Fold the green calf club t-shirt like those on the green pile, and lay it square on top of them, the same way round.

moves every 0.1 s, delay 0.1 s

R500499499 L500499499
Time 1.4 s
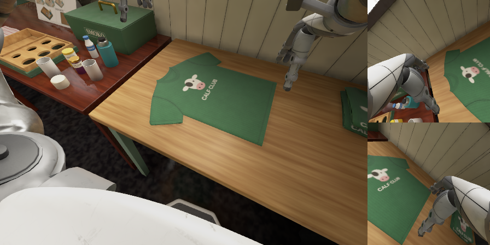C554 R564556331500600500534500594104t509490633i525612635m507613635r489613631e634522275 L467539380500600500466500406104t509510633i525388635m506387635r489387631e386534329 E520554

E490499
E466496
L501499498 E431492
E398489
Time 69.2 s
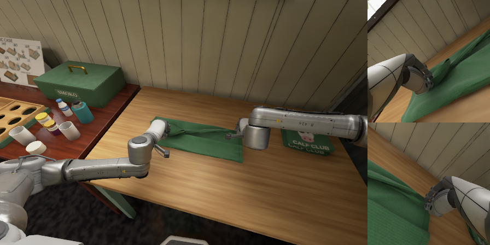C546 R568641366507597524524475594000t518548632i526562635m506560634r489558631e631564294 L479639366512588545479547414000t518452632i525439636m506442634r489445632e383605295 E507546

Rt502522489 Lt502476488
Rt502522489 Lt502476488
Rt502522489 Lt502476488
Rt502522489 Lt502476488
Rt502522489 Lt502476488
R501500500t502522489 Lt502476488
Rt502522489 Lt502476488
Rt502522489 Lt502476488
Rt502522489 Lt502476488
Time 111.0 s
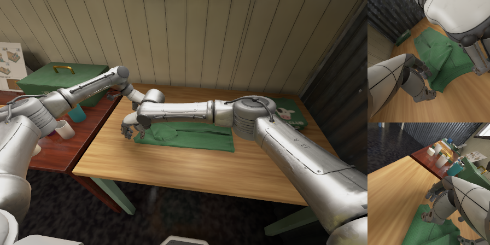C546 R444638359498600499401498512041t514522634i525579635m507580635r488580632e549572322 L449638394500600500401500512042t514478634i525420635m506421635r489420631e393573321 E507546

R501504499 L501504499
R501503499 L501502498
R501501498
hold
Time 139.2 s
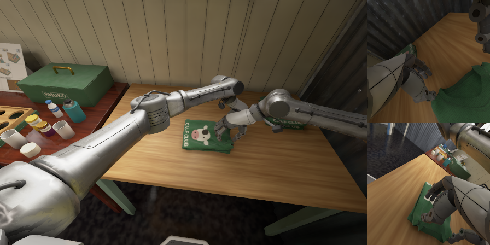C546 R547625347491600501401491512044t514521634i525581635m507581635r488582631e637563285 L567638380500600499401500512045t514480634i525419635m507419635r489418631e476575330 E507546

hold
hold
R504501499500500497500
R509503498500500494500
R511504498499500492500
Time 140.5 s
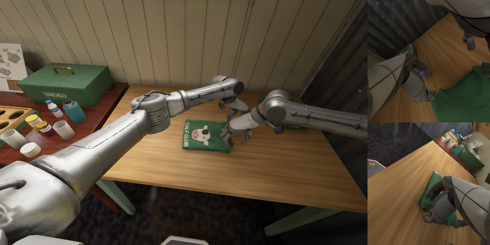C546 R557632346510599498401510512044t514521634i525581635m507581635r488582631e637562285 L567638380500600499401500512045t514480634i525419635m507419635r489418631e476575330 E507546

R504510498t500499500i500501500r500501500
R503510498
R503510498500500499500m500501500
R502508499t500499500r500501500
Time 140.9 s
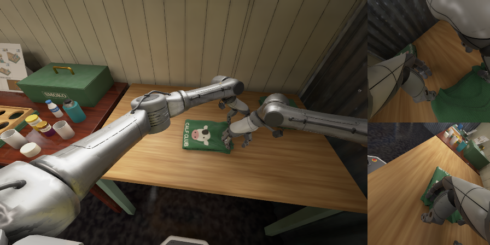C546 R559637345514599498402514512045t514520634i525582635m507581635r488582631e637563285 L567638380500600499401500512045t514480634i525419635m507419635r489418631e476575330 E507546

R502508499i500501500
R501506499t500499500m500501500
R500504499
L499499497501500500500
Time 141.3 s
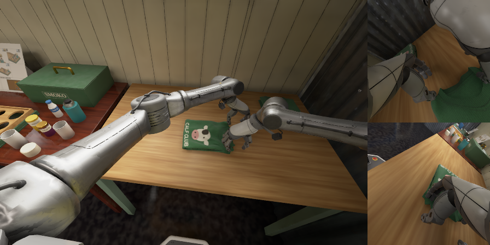C546 R560640345514599498402514512047t513519634i525583635m507583635r488583631e637565285 L567638380500600499401500512045t514480634i525419635m507419635r489418631e476575330 E507546

L501500497
L502502497
Rm499501500 L504502496
L504502496
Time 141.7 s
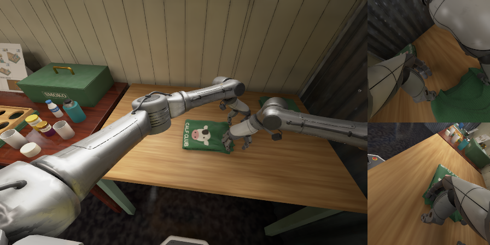C546 R560640345514599498402514512047t513519634i525583635m507583635r488583631e637565285 L568639379500600500401500512045t514480634i525419635m507419635r489418631e477575330 E507546

L503501496
L503501497
L504501497
L505500496
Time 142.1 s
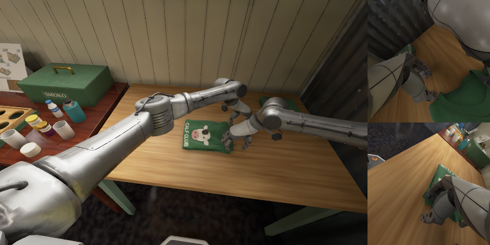C546 R560640345514599498402514512048t513519634i525583635m506583635r488583631e637565285 L570640379500600500401500512045t514480634i525419635m507419635r489418631e479575329 E507546

L504499496
Rm501500501
hold
hold
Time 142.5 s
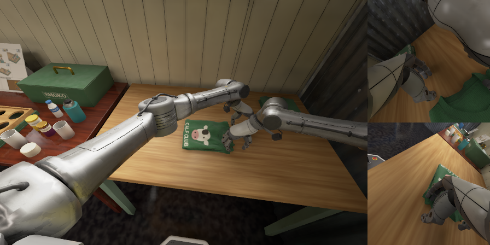C546 R560640345514599498402514512047t513519634i525583635m507583636r488583631e637565285 L572640378500600500401500512045t514480634i525419635m507419635r489418631e482575328 E507546

hold
R500494499500501501500 L499492498t500499500r500502500e501492501
R500489499500501502500 L498486498t500494500i500503500m500502500r500504500e499491504
R500486498501501502500m500501500e503492498 L497483498t500499500i500501500m500501500r500501500
R500487498500502502500 L497485498t500497500i500504500m500505500r500503500
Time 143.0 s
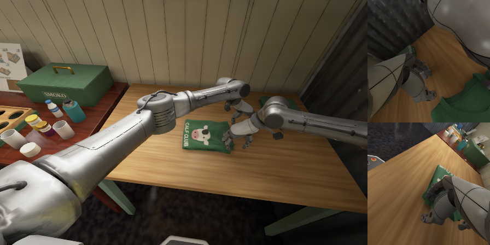C546 R560638345513599498402513513048t513519634i525583635m507583636r488583631e637564284 L572638378500600500401500512043t514478634i525420635m507419635r489420631e480573329 E507546

R500488498500502502500m500500499 L497486498t500498500i500501500m500501500r500503500
R501488498500503503500t500501500m500499500r500499500 L497488499t501490498i499505499m500502499r500505500
R501489497501504503500i500499500m500498500 L495490500t500501500i500501500m500501500r500501500
R502489497501506504500t500502500i500498500 L492491499500500499500t500499500i500503500m500504500r500503500
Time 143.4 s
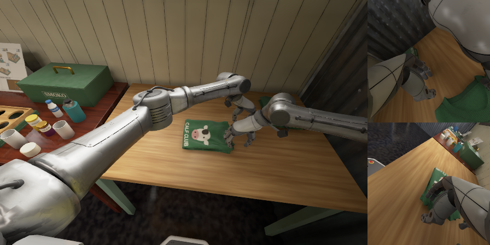C546 R560633345509600498402509515048t513519634i525583635m507583635r488583631e639561282 L571632378500600500401500512035t515474634i525423635m507422635r489424631e478571330 E507546

R502489496501507504500t501504500i500495500m500495500r500496500 L488492500t500500502i500503501r500505500
R502489495501509504500t501507499i500497499m500498499r500494500 L485493501500500499500t501496500i500505500m500505500
R502490494501510503500t500501500i500499500m500498500r500499500 L484494501500500499500t501493500i500504500m500505500r500505500
R502492494501511503500t500503500i500497500m500497500r500498500 L482495501t501494500i500505500m500506500r500505500
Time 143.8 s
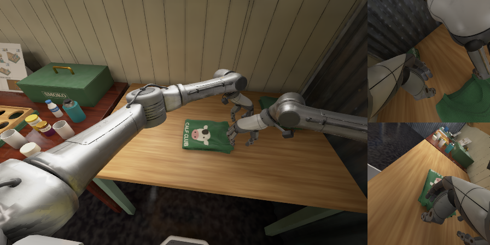C546 R561629344504600499403504525039t514523634i525579635m507579635r488579631e643559277 L568630379501600501401501512029t515472634i525427635m507427635r489429631e472571333 E507546

R501494495501510503500t500503500m500495500r500496500 L484497501500500499500i500504500r500505500
R501496495500510502500t501506500i500494500m500494500r500493500 L485498501t500497500i500505500m500505500r500505500
R501496495500511501500i500493500m500495500 L485500501t501496500i500505500m500505500r500505500
R500497494501511501500t501505500m500494500r500495500 L485502501499500500500t501496500i500505500m500505500r500505500
